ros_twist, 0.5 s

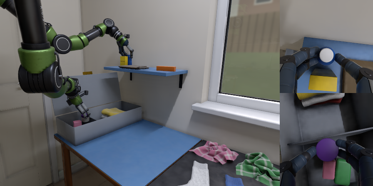R 446 136 109, 43 -6 -90, -14 -99 0, 37, tips 0 -27 145, 12 27 146, -12 28 146. L 800 115 450, 53 0 -85, 0 -100 0, 29, tips 0 24 145, 12 -21 146, -12 -23 147. Base. Camera -89 -759 467, 74 64 -22, 66 -76 1

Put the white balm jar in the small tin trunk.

right_twist: {linear: {x: 0.001, y: -0.001, z: -0.088}, angular: {x: -0.01, y: 0.00, z: -0.02}}
right_gripper: {position: 0.023}
right_thumb: {thumb_x: 0.000, thumb_y: 0.000, thumb_z: 0.000}
right_index: {index_x: 0.000, index_y: 0.000, index_z: 0.000}
right_middle: {middle_x: 0.000, middle_y: 0.000, middle_z: 0.000}
left_twist: {linear: {x: 0.000, y: 0.000, z: 0.000}, angular: {x: 0.00, y: 0.00, z: 0.00}}
left_gripper: {position: 0.014}
left_thumb: {thumb_x: 0.000, thumb_y: 0.000, thumb_z: 0.000}
left_index: {index_x: 0.000, index_y: 0.000, index_z: 0.000}
left_middle: {middle_x: 0.000, middle_y: 0.000, middle_z: 0.000}
cmd_vel: {linear: {x: 0.000, y: 0.000}, angular: {z: 0.000}}
